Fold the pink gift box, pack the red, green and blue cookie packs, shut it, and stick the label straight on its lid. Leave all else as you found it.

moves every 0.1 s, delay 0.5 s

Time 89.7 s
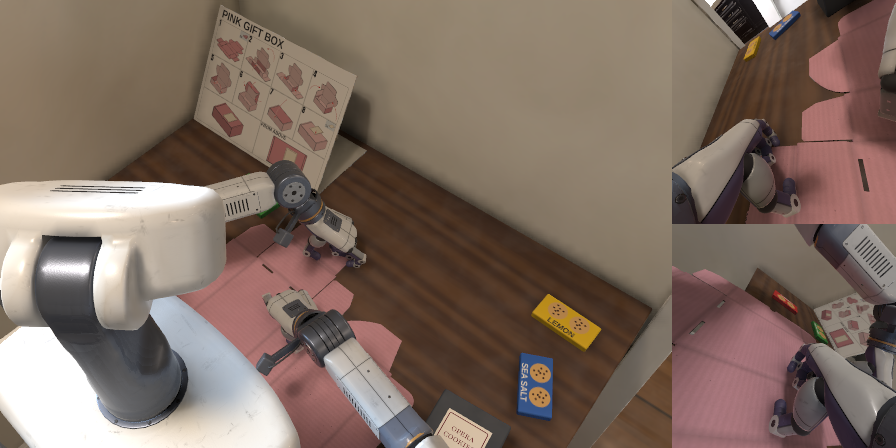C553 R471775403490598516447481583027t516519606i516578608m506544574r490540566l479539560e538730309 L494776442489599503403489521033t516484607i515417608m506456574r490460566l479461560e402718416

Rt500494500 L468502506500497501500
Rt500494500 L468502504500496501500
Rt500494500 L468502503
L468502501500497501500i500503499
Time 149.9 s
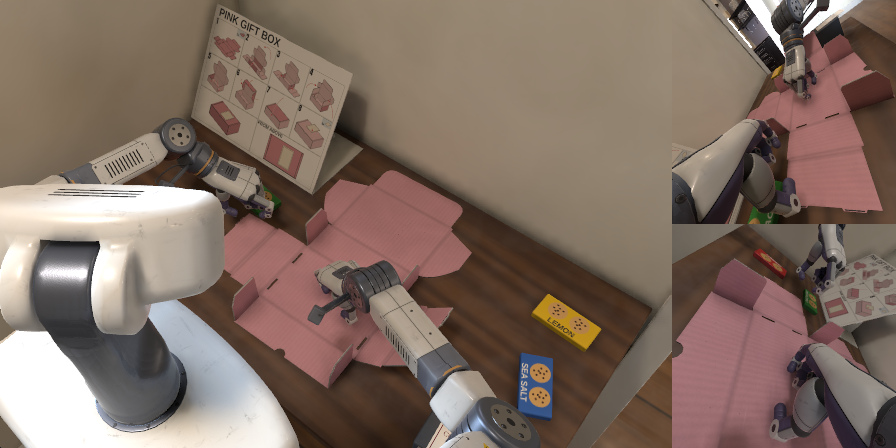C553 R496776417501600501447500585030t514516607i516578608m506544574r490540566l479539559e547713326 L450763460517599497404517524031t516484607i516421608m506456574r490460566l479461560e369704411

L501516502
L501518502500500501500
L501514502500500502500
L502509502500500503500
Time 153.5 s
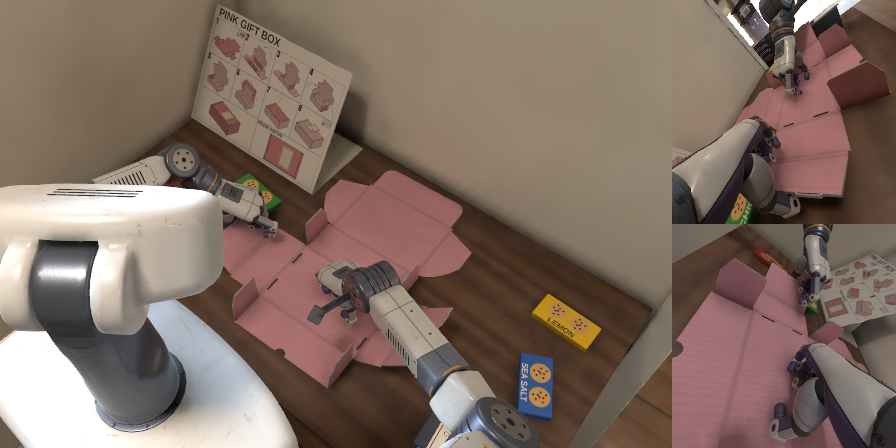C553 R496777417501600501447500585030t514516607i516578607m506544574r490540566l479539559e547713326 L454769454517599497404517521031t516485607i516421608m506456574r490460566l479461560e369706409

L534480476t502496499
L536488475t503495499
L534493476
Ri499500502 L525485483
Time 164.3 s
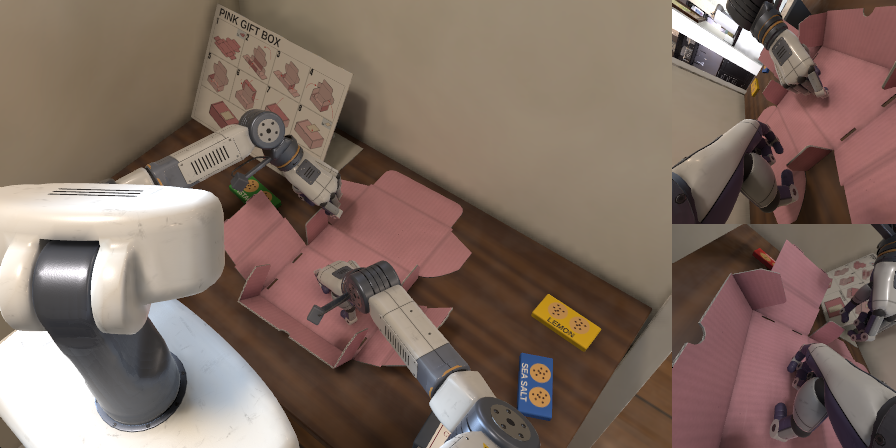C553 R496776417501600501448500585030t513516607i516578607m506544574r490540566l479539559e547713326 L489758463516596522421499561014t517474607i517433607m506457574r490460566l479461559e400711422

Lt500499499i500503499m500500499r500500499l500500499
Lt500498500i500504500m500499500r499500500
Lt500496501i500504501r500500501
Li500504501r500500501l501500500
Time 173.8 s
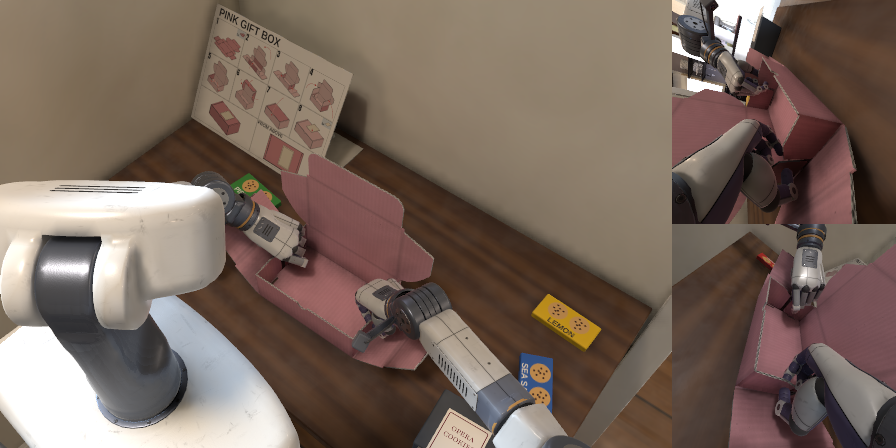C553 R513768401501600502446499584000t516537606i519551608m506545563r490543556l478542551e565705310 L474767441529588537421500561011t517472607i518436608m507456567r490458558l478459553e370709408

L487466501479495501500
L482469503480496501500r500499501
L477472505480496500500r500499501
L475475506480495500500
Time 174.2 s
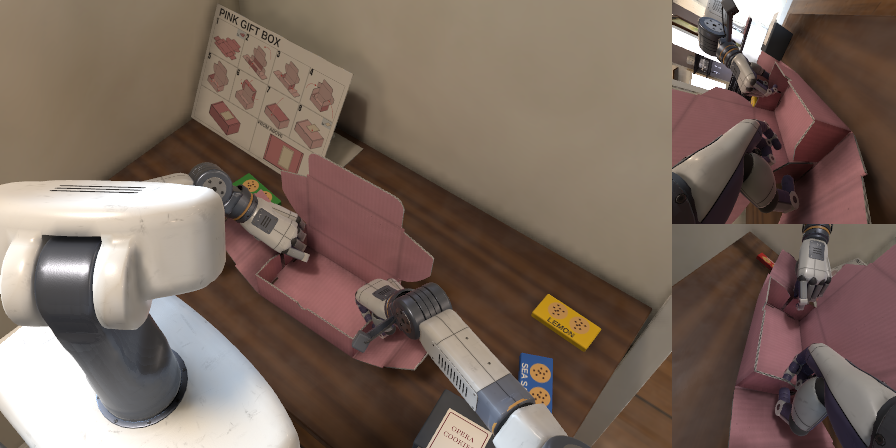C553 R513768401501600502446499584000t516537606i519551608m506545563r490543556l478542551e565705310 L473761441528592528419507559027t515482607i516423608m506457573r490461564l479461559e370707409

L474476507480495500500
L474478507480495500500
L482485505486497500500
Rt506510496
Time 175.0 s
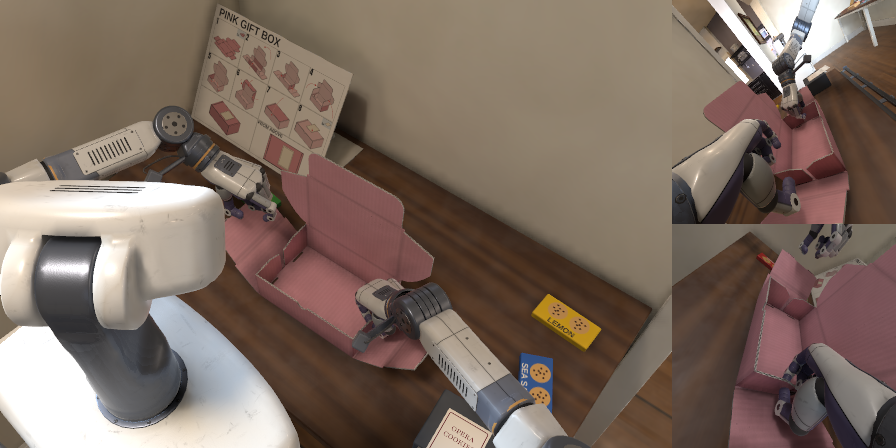C553 R513768401501600502446498584000t516537606i519551608m506545563r490543556l478542551e565705310 L458739441528594482413533537029t516483607i516422608m506457574r490460566l478461559e363695412

L500500500
L500499499
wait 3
Lt500501500
Lt501503505i500496507m500500507
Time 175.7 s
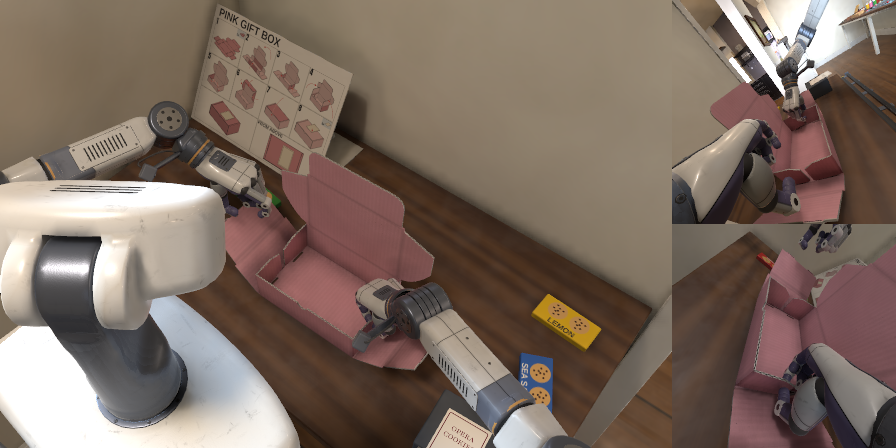C553 R513768401501600502446498584000t516536606i519551608m506545563r490543556l478542551e565705310 L457738441528594480413533536029t516483607i516422608m506457574r490460566l478461559e362694412

Lt502511513i502486515m499493526
Lt499520516i503478515m499467545
Lt498524510i507480508m500444541
Lt499516503i506491502m501450522
Lt499507500i505496500m502468505
Lt499503499m501486499
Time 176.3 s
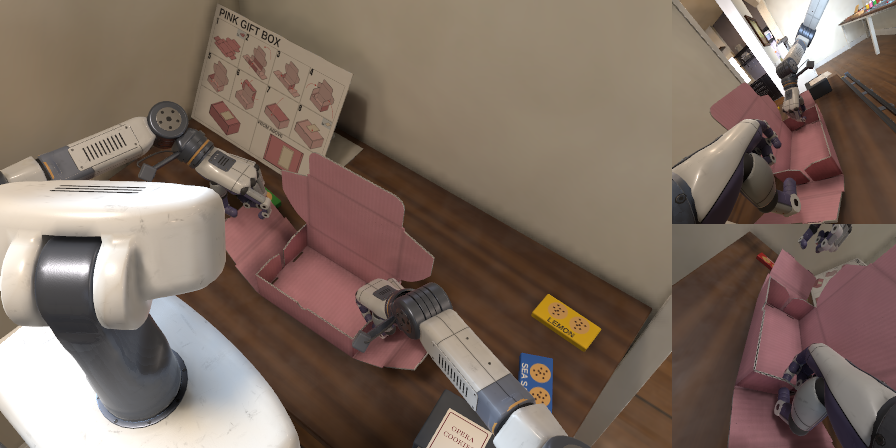C553 R513768401501600502446498584000t516536606i519551608m506545563r490543556l478542551e565705310 L456738441528594480413533536033t517486610i516419613m506457579r490460566l478461559e362694412

Lm501494500
Lt500495501i500505501m500505500
L495500505t500485501i500514501m500512500
L490500510499500500500i500514501m500512500
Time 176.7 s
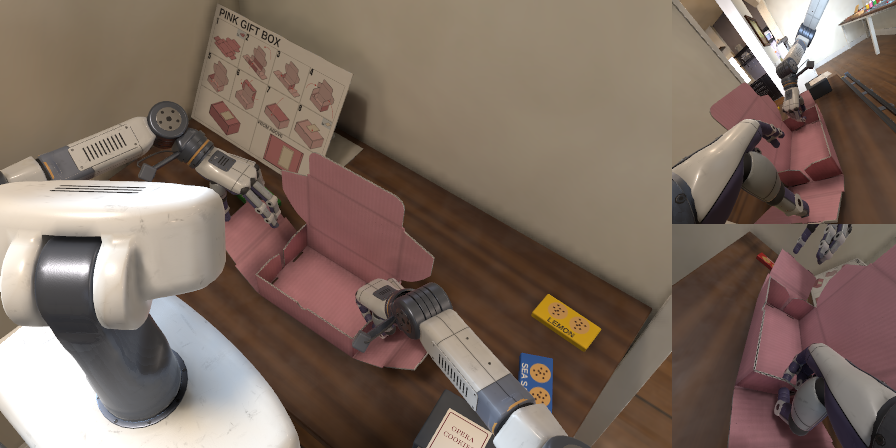C553 R513768401501600502446498584000t516536606i519551608m506545563r490543556l478542551e565705310 L456738441528594480413533536096t516510624i523396625m506403626r490460566l478461559e362694412

L486500514i500511500m500512500
L485500515499499499500t500494501i500511500m500512500
L485500515t500499499i500510500m500512500
L485500515499500500500t500498498i500511500m500512500
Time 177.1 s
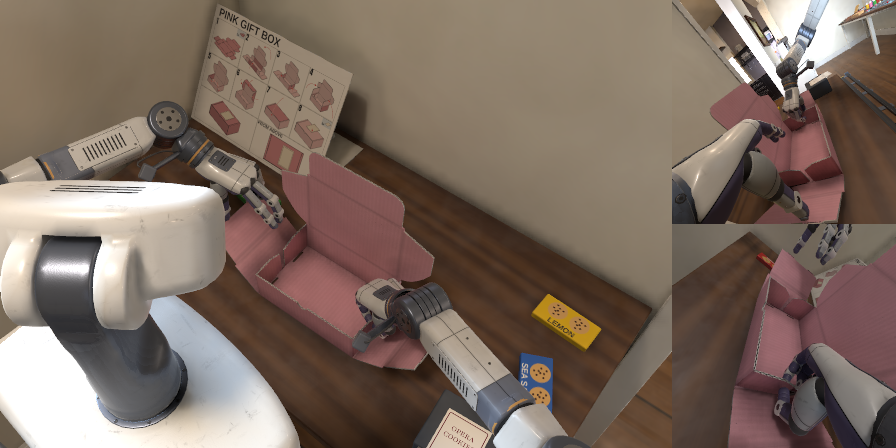C553 R513768401501600502446498584000t516536606i519551608m506545563r490543556l478542551e565705310 L456738441528594480413533536096t515510623i524398625m506398625r490460566l478461559e362694412

L486499515499500500500t500493499i500512500m500512500
L486499515t500491500i500505500m500507500e500496503
L485500515499499499500t500489500i500506500m500505500e500497502
L485501515t500489500m500503500e501497503
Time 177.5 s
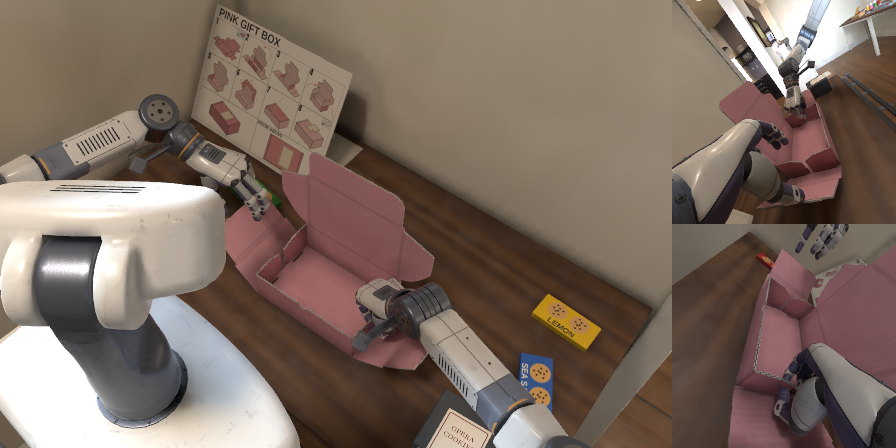C553 R513768401501600502446498584000t516536606i519551608m506545563r490543556l478542551e565705310 L451737446529593479413535535065t515495626i524415626m506414625r490460566l478461559e361693412

L486503514t500494500i500502500m500501500
L487507513499500500500t500493499i499505499m500506499r500500499
L489511511t500497500i500501500m500501500r501500500
L492516509499500499500t500491499i500504499m500504499r500500499
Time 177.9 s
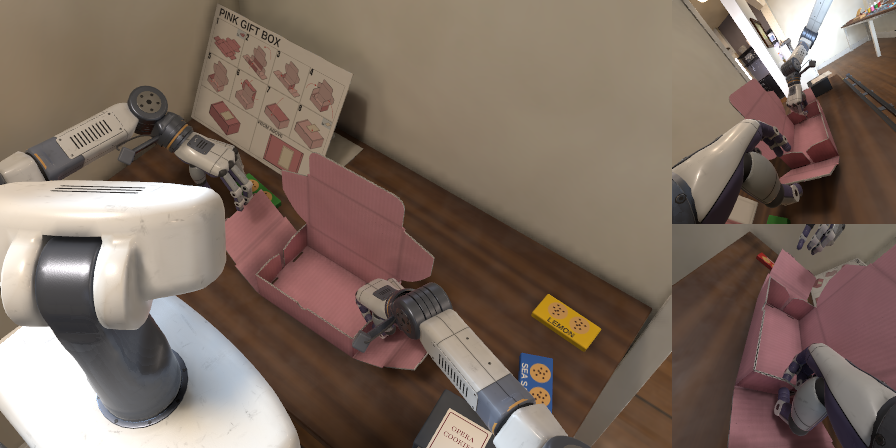C553 R513768401501600502446498584000t516536606i519551608m506545563r490543556l478542551e565705310 L446737451529593478413535535047t515488625i524427626m506427625r490460566l478461559e361692412

L495518506499499499500t500499500i500498500m500498500r500500501
L498520503
L499521502499500500500
L500521501499500500500
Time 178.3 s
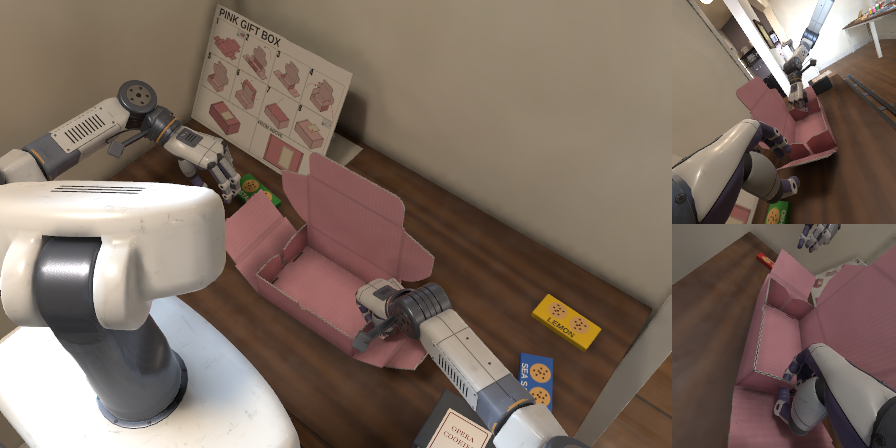C553 R513768401501600502446498584000t516536606i519551608m506545563r490543556l478542551e565705310 L441738456530593477413536534035t515480625i524430626m506430625r490460566l478461559e361692412

L500521501
L500521500
L500515500500500499500
hold
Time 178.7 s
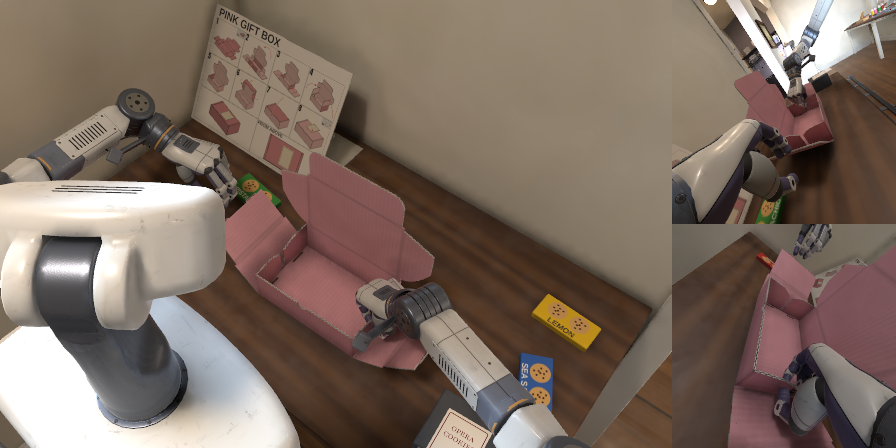C553 R513768401501600502446498584000t516536606i519551608m506545563r490543556l478542551e565705310 L438745458531592476413538533031t515476624i523431625m506430625r490460566l479461559e364696412

L501501501
hold
hold
hold
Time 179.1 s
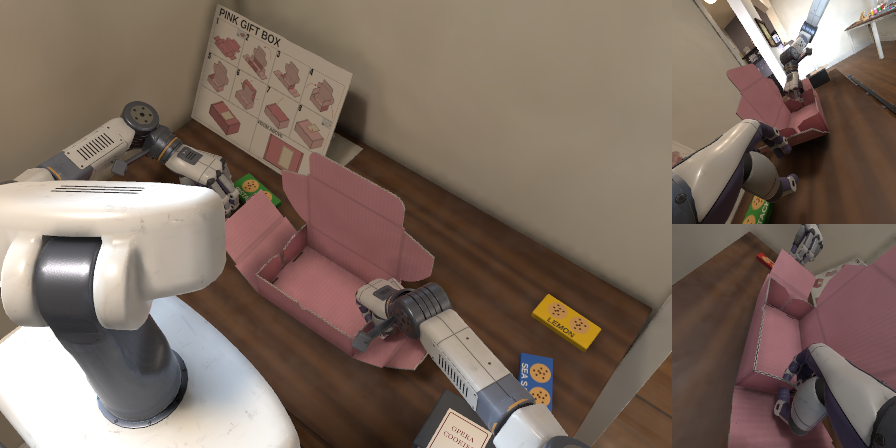C553 R513768401501600502446498584000t516536606i519551608m506545563r490543556l478542551e565705310 L438753458532592475414538532032t515476624i523430625m506430625r490460567l479461559e367701412

hold
L500499501
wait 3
L505499497498500499500
L511495492497500498500
L520489486e495498497
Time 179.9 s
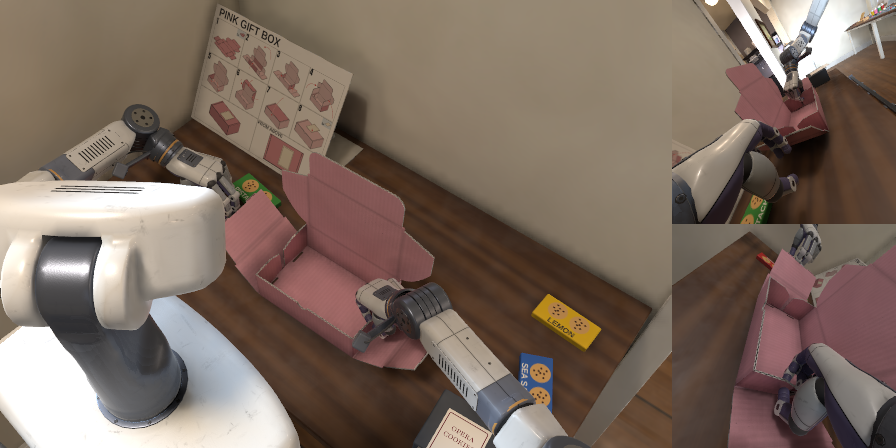C553 R513768401501600502446498584000t516536606i519551608m506545563r490543556l478542551e565705310 L438753458532591475414539532032t515476624i523430625m506430625r490460567l479461559e367702412

L525484481499500499500e492494497
L530483477e493495497
L532486475e496498497
L534491474
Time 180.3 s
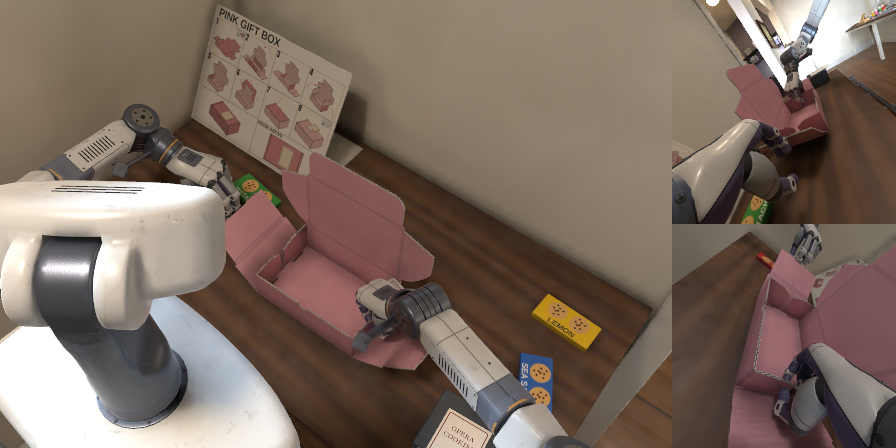C553 R513768401501600502446498584000t516536606i519551608m506545563r490543556l478542551e565705310 L438753458533591475414540532032t515476624i523430625m506430625r490460567l479461559e367702412

L534496474m500500501
L530501478500501498500
L525506482500503497500t500502500i500498500m500498500
L520508486501504497500m500497500
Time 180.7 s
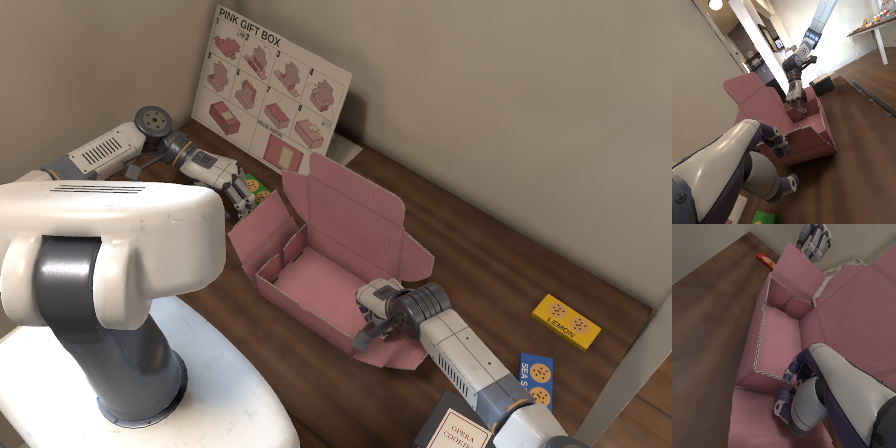C553 R513768401501600502446498584000t517536606i519551608m506545563r490543556l478542551e565705310 L449747450534590473415542531032t515476624i523430625m506430625r490460567l479461559e365701411

L516508489501505498500t500504500i500496500m500495500
L515509490502505498500m500495500
L515512490502505498500t500504500i501493500m500496500
L516516494502505499500i501492501
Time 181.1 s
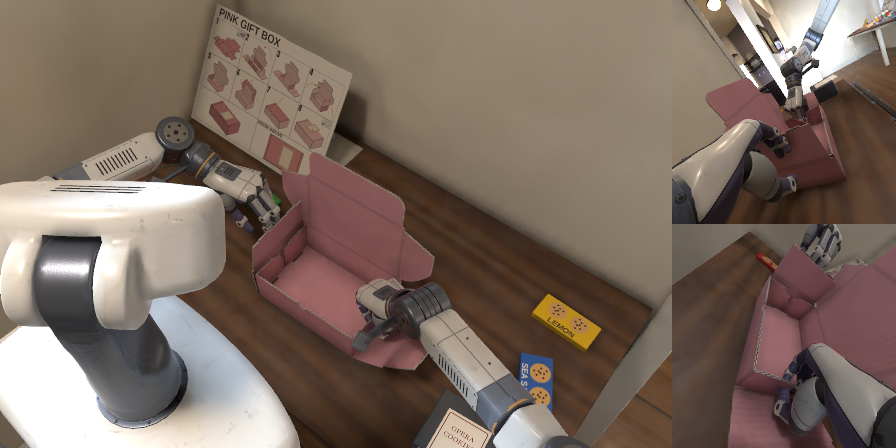C553 R513768401501600502446498584000t517536606i519551608m506545563r490543556l478542551e565705310 L461745440535590473415543532032t515476624i523430625m506430626r490460567l479461559e366703410

L516519498503505501500i501492501
L513521499506505504500m500498500
L509520498509505507500i500501500
L505518496511505510500
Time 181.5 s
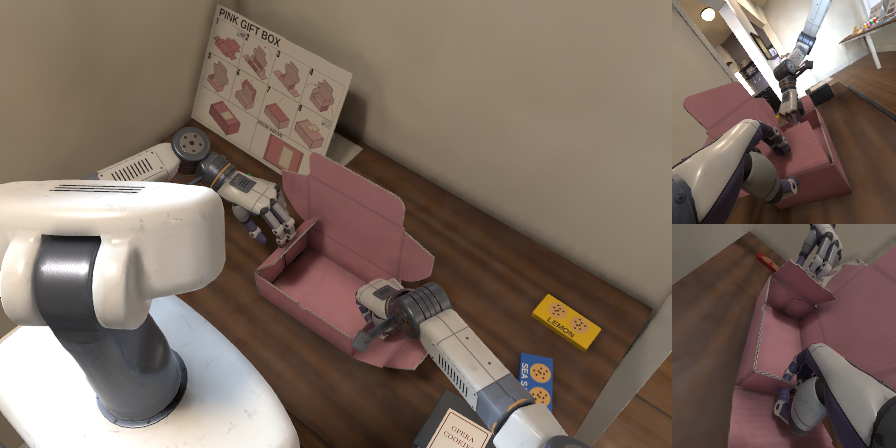C553 R513768401501600502446499584000t517536606i519551608m506545563r490543556l478542551e565705310 L467749436536589472419544538038t515480624i523429625m506426625r490460567l479461559e371707410

L504516495512506512500m500498501
L503515495513507514500i500501500e507492512
L503513495512508514500t501493500i499503500m500502500r500500499
L502509498510505512500t501491499i499504499m500504499r500500498l500500499
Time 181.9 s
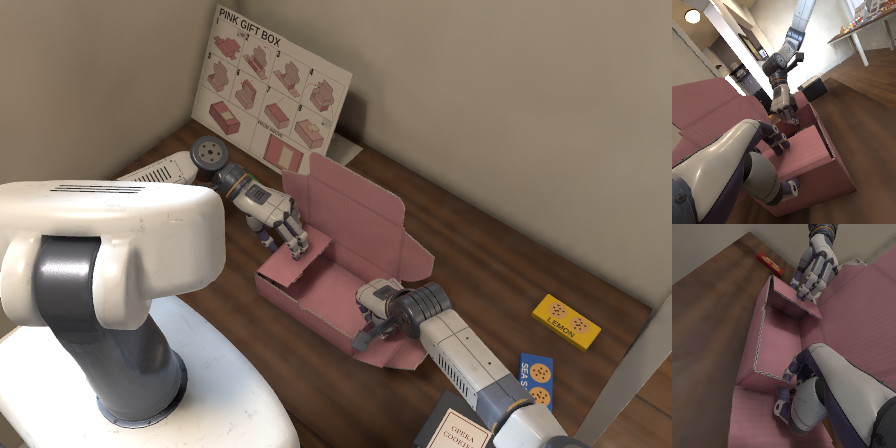C553 R513768401501600502446498584000t517536606i519551608m506545563r490543556l478542551e565705310 L472755435532591475421540546046t515483624i524421626m506424625r490460567l479461559e377712411

L500507500507502510500m500504499r500500497l500500498
L499505501504500506500t501491499m500503499
L498503502t500490499i500503500m500504499r500499498l501500498
L497502503t500490499i500504500m500505499r500499498
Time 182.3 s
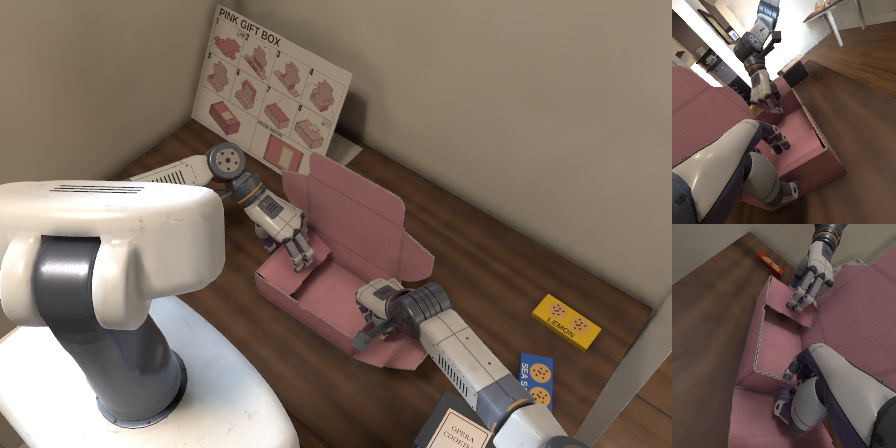C553 R513768401501600502446498584000t517536606i519551608m506545563r490543556l478542551e565705310 L473761433516598488420519557048t515485624i524423626m506422625r490460567l479461559e379710414

L497501503t501489498i500505499m500505499
L497501503t501489498i500507499m500506499l500499499
L497501503t501489498i500507499m500506499r500500499
L497501503t501489498i500507499m500506499
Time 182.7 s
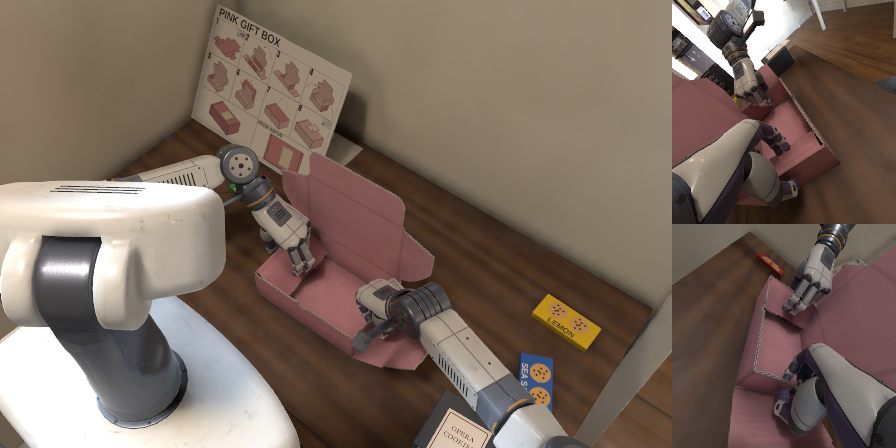C553 R513768401501600502446498584000t517536606i519551608m506545563r490543556l478542551e565705310 L472763434504600497421505561041t515481624i523426625m506425625r490460564l478461557e382708417

L497501503t501488498i499507499m500506499r500500499l500500499
L498501503t501488498i499507499m500506499
L498501503t501487497i499508498m500507498r500500499
Lt501487497i499509498m499508498
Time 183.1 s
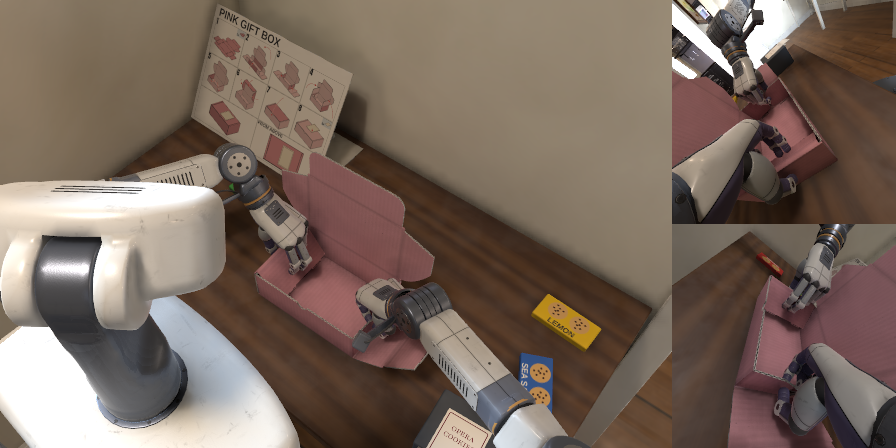C553 R513768401501600502446498584000t517536606i519551608m506545563r490543556l478542551e565705310 L471763434504600497421505561031t515475623i523430625m506429624r490459562l479460556e381708417

L499500501t501486496i499510498m499508498r499499499l500500499
Lt502486496m499508498
Lt502484495i500509498m500507498r500499499
Lt502482494i499510497m500508497r500500499
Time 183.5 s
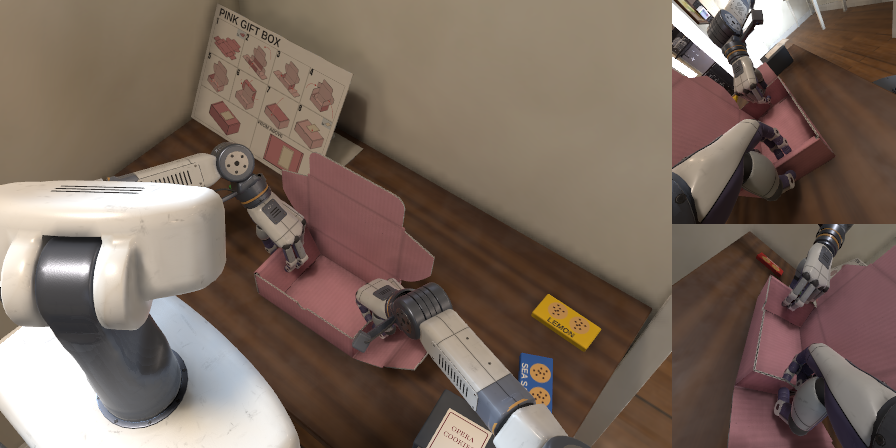C553 R513768401501600502446498584000t517536606i519551608m506545563r490543556l478542551e565705310 L470763435504600497421505561021t515470623i523434625m506434624r490459561l479460555e381708417

Lt502480493i499510497m500509497l501499499
Lt502479492i499511496m500510496r500500499
Lt502478491i499512496
Lt503476491m499511496r500500499
hold
Lt503474490i498513496m499512495r500499499l500500499
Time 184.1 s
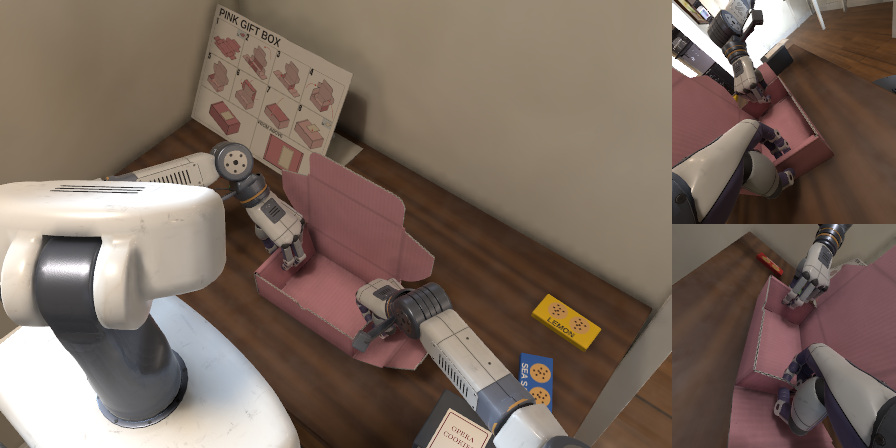C553 R513768401501600502446498584000t517536606i519551608m506545563r490543556l478542551e565705310 L469763436504600497421505561014t515467623i523438624m506438623r490458559l478460554e380707417

Lt503473488m500512494
Lt503472488i497514495m500513494r500499499
hold
Rt504507497i501493495 Lt503470486i497515494m499514493r500500499
Rt501502499i500498498 L501503500
Rt500499500i500501500 L501505500t504468485i498516494m499515493r500500499l500499499
Rt500497500i500503500
Rt500495501i499505501
Rt500490500i498514500m500501503r500498503l501498503
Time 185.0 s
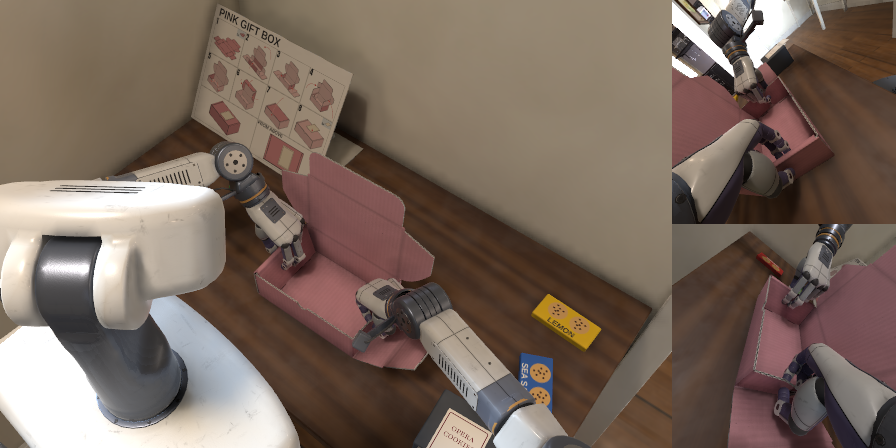C553 R513768401501600502446498584000t517536606i519551608m506545563r490543556l478542551e565705310 L469763436504600496421505561013t515467623i523439625m506439624r490457558l478459552e380707416

Rt501494501i499511499m500498507r500496505l500498504
Rt501498499i499507499m500499508r500499506l501498508
R501501499499500501500t500497500i499506500m500499507r500499505l501499507
R501483495503498505500t498489501i498513500m500500503r500499505l501499506
R501461490507496510500t499489502m500500504r500500505l500500504
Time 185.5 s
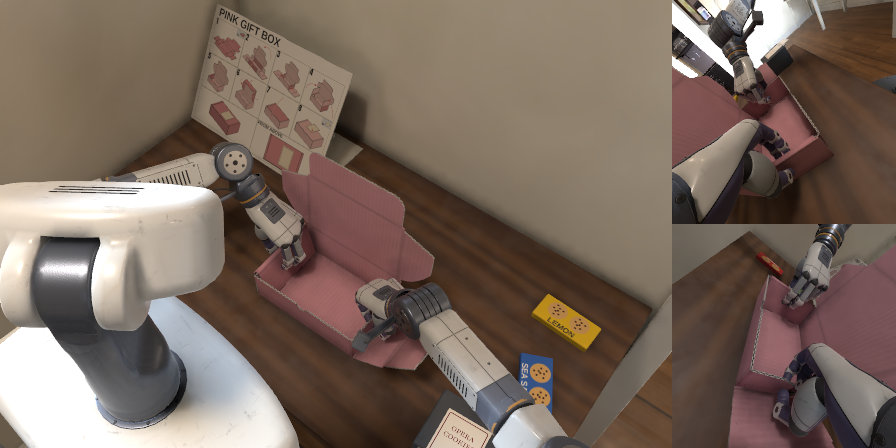C553 R513768401501600503447498585003t516532607i519555609m506545563r490543556l478542551e565705310 L469763436504600496421506561013t514467623i523439625m505439624r490457557l478458551e380708416

R507445485510495514500t499493500m500500504r500500504l500500501
R516443480510494514500m500500503r500500502l500500499
R526447477510494514500t500499499
R528453478510495513500r500500499l500500499
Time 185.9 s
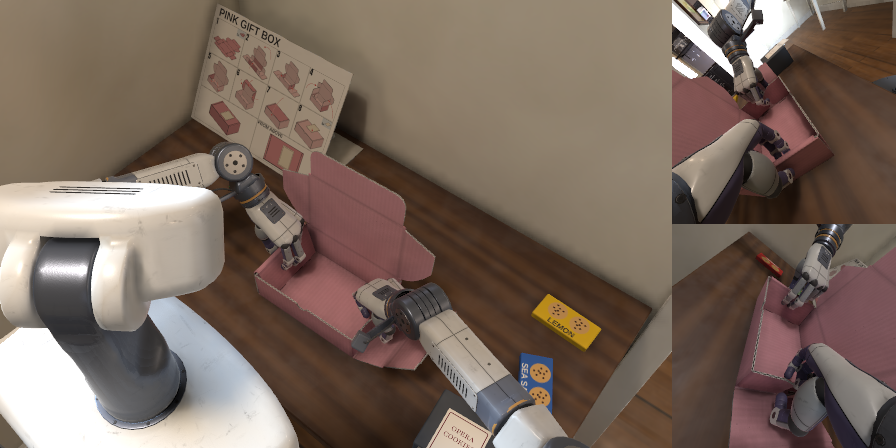C553 R513767401501600503447498585014t517526607i517567608m506543571r490540562l479539559e565705310 L469763436504600496421506561013t514467623i523439625m505439624r490457557l478458551e380708416

R521470485507497510500e509490469
R510487493e503496487
Re501498498
hold
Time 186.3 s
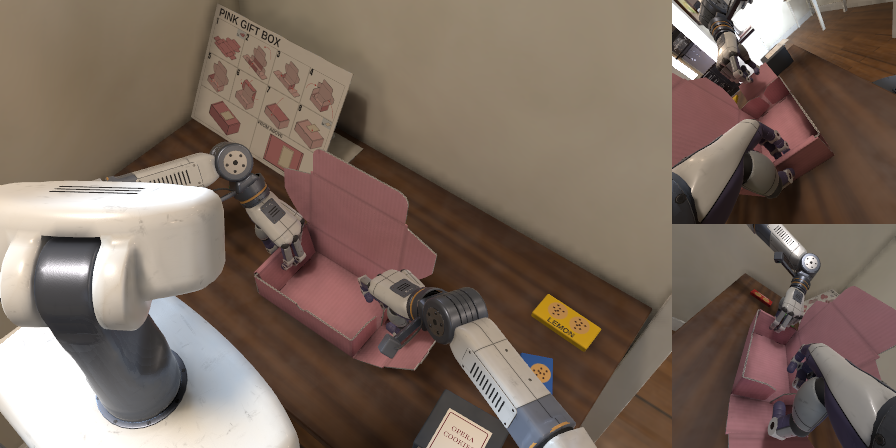C553 R516748395484598514443479579028t516517607i516577608m506543575r490540567l479539561e572700299 L469763436504600496421506561013t514467623i523439625m505439624r490457557l478458551e380708416

hold
Rt500499501i500501502
Rt501495508i500507510m499501511
Rt501487515i502517516m498514534
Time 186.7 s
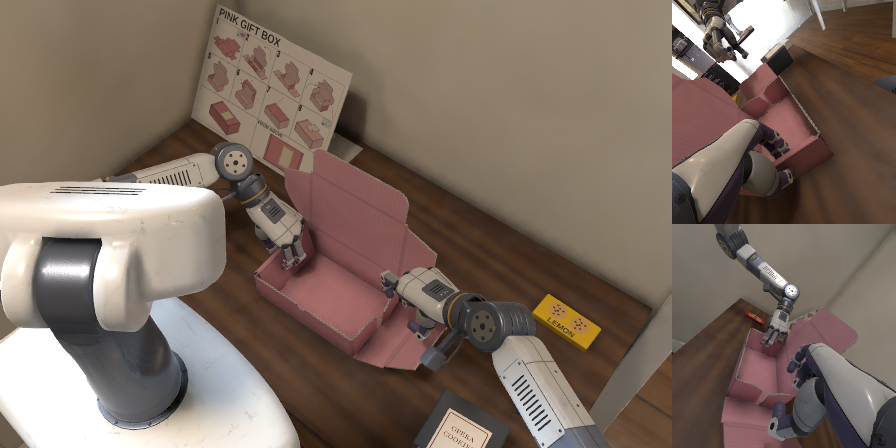C553 R522737390473594521443466575029t516516607i516578608m506543575r490540566l478539560e576695287 L469763436504600496421506561013t514467623i523439625m505439624r490457557l478458551e380708416

Rt498478514i505523513m499537546
Rt498479508i507518506m501557536 Lt503468485r499499499
Rt500486502i506506502m502543516
Rt500495500i503503500m501526502
Rt500498499m500512499
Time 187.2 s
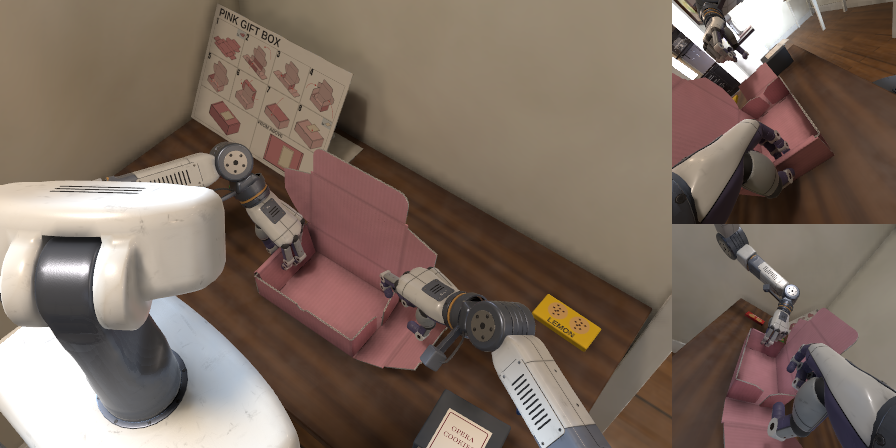C553 R522737390473594521443467575032t516515609i516580612m506543578r490540566l478539560e576695287 L469763436504600496421506561013t514467623i523439625m505439624r490457557l478458551e380708416

hold
R504501498t500513501i500487501m500488500
R511503494t500515502i500485501m500488500
R517504490501500501500t500513501i500487500m500488500
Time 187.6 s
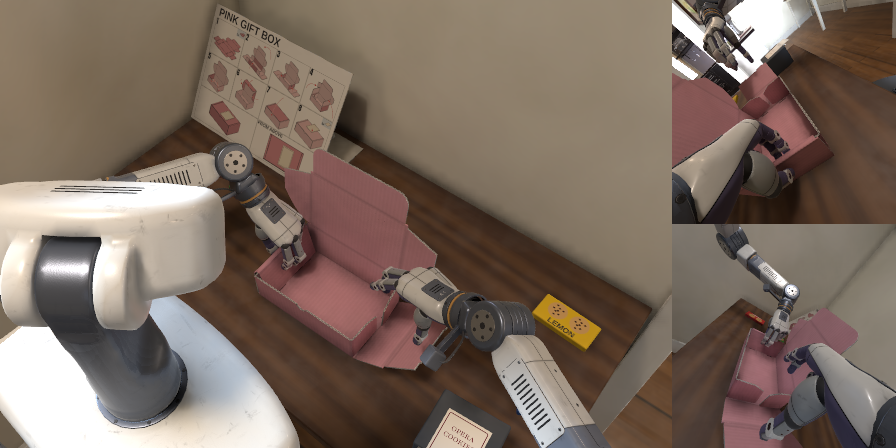C553 R522738390473594521443467575095t515490624i522605625m506595626r490540566l478539560e576695287 L469763436504600496421506561013t514467623i523439625m505439624r490457556l478458551e380708416

R520504488i500490500m500488500
R520504488i500488500m500488500
R520504488500501501500t500502498i500488500m500488500
R520505488t500510500i500489500m500488500
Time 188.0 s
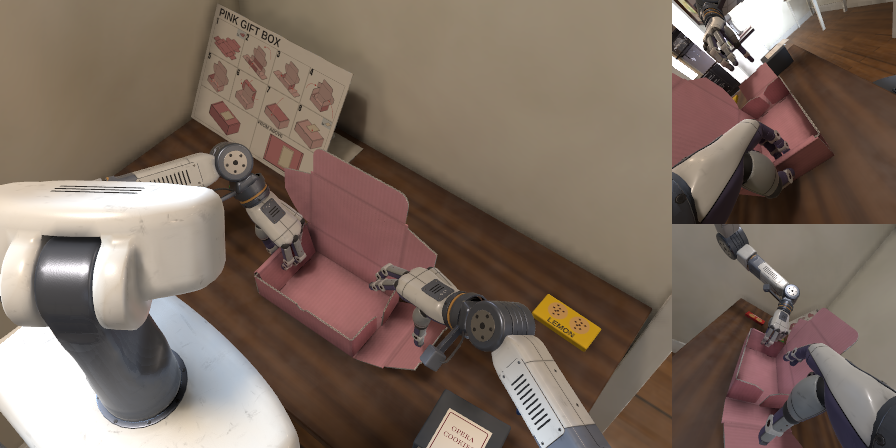C553 R522738390473594521443467575096t515490623i523602625m506603625r490540566l478539560e576695286 L469763436504600496421506561012t514467623i523439625m505439624r489456556l478458551e380708416

R520505487500500501500t500512500i500495500m500488500
R520504488501500501500t500511500i500495500m500495500
R520505488t500510500i500496500m500496500
R519505489500501501500t500502499m500497499
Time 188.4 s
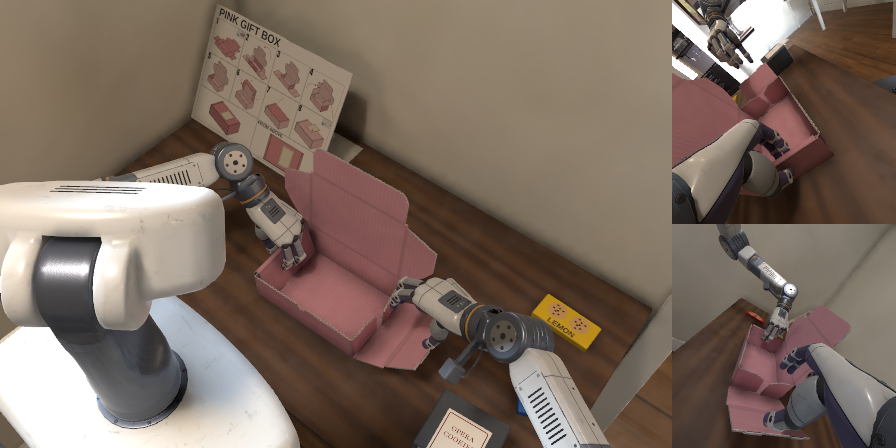C553 R529739386472593522443465575065t515504625i523584626m506585625r490540566l478539560e576696280 L469763436504600496421506561012t514467623i523439625m505439624r489456556l478458551e380708416

R519507489t501514497i500491498m500491497r500501498l501501498
R518510489500500502500t500504499i500498499m500498499r499500500l500500499
R516514490t501515497i500493498m500494498r500500498l500500498e498502491
R511518493t499497502i500504501m500505502r500500501l500500501e497504494
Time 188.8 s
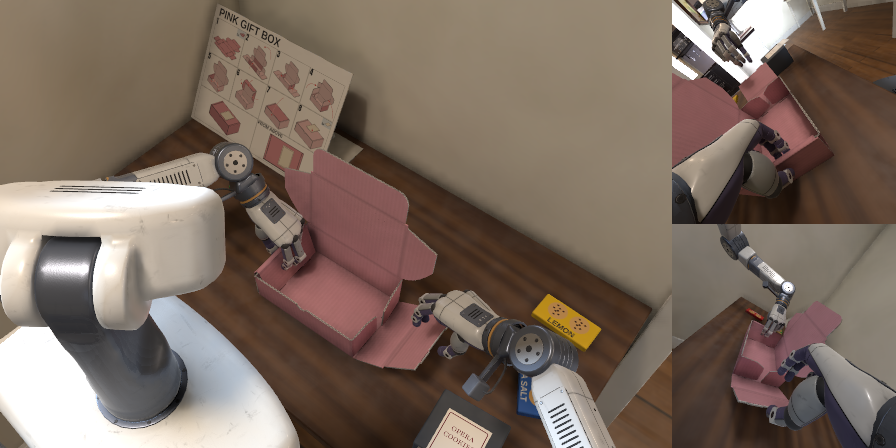C553 R537740381471593523444464575042t515515625i523574626m506571626r490540566l478539560e576696274 L469763436504600496421506561012t514467623i523439625m505439624r489456556l478458551e380708416

R507521497500501501500e496507498
R503523499t499493502e495510500
R502524500501501501500e495510501
R501524500e494511502 Lt502468485
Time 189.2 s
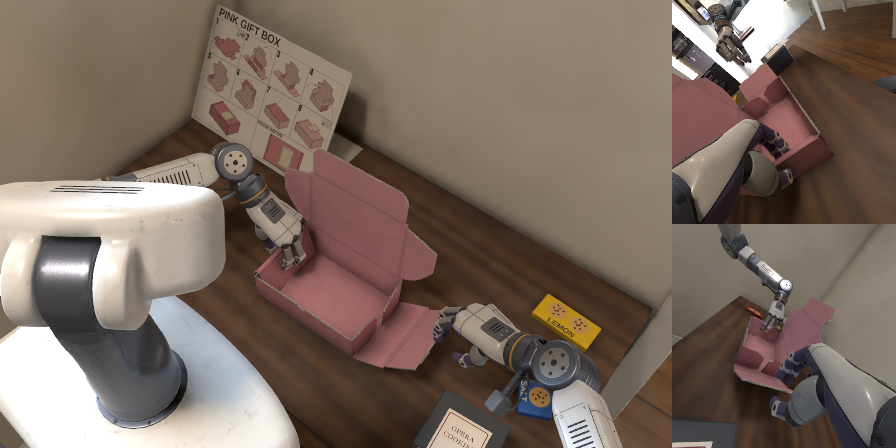C553 R544743376470592523445463575024t516526623i523566624m506565624r490540565l479539559e575696269 L469763436504600496421506561012t514466623i523439625m505439624r489456556l478458551e380708416

R500524501
R500519501
hold
hold
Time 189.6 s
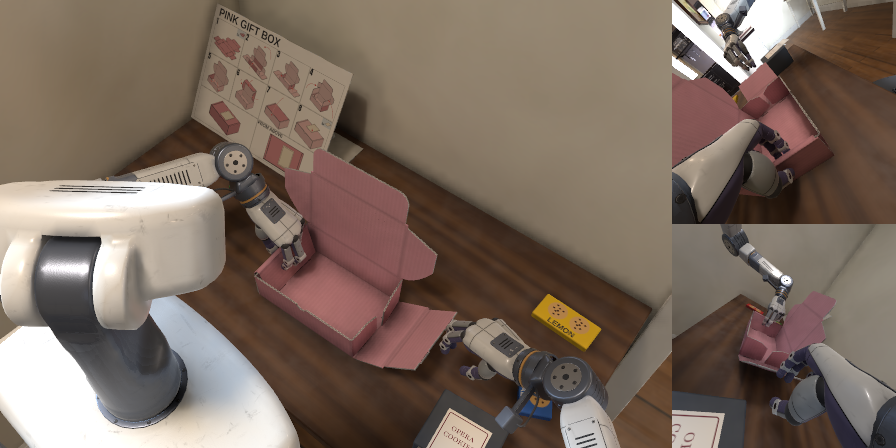C553 R547749374468592524446462575029t515525624i523569625m506569625r490540566l479539559e574699268 L469763436504600496421506561012t514466623i523439625m505439624r489456556l478458551e380708416

R501501501500500501500
hold
hold
R496496504501500501500
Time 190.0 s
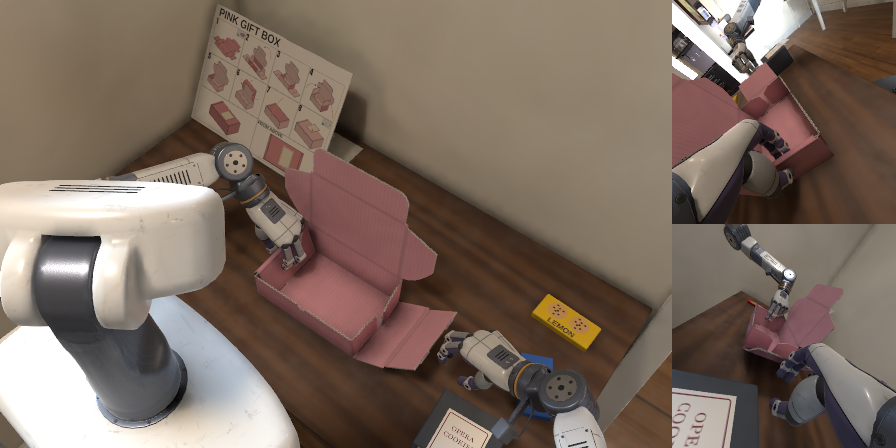C553 R547758374468591525447461575031t515524625i523570625m506570625r490540566l479539560e572703268 L469763436504600496421506561012t514466623i523439625m505439624r489456556l478458551e380707416

R491491508502500502500
R484483513502500503500
R480478517
R476476520
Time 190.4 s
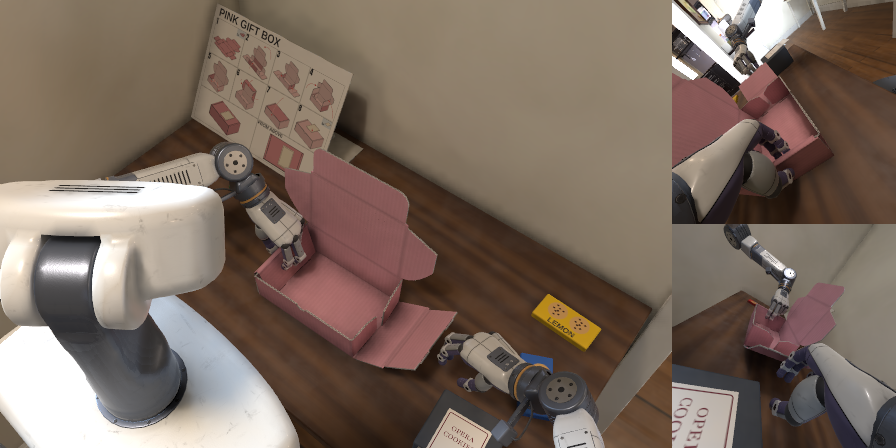C553 R547759374467591525447461575031t515524625i523570625m506570625r490540566l479539560e571704269 L469763436504600496421506561012t513466623i523439625m505439624r489456556l478458551e380707416

R473479521e507492517
R471483523i501501500
R469487525m501501500
R467492526
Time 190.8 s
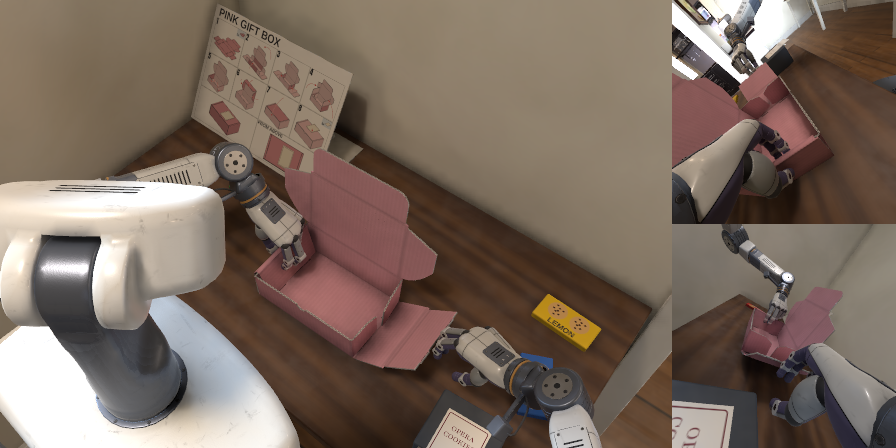C553 R544756377465590526448458575031t515524625i523570625m506570625r490540566l479539560e571704270 L469763436504600496421506561012t513466623i523439625m505439624r489456556l478458551e380707416

R468497526
R471503523501498500500m500499500
R477506521502497500500t500498500i500502500m500501500
R482508516503496499500m500502500
